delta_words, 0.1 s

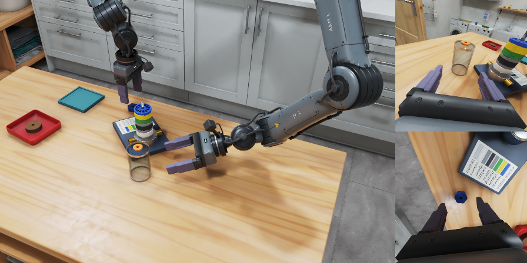R -215 739 1121, 0 100 0, -43 0 -91, 70. L -67 748 817, -96 26 -10, -11 0 99, 85. Base. Camera 809, 1 63 78, 100 -1 0

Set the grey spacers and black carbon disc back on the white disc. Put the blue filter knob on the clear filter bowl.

R down 5 L left 6 B500500500
